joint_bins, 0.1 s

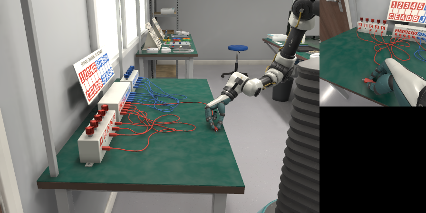R joints -18 21 112 3 -46 69, 406 -318 15, 37 38 -85, 72 -69 0, 1, tips 16 34 125, 18 56 126, 6 44 68, -10 40 61, -21 40 55. Torso joints 387. Base. Camera 1282 353 507, -61 -71 -35, -76 66 -1

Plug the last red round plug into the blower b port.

128 129 129 128 127 128 0 128 131 127 129 125 127 128 128 127 128 128 128 128 128 128 128 128 128 128
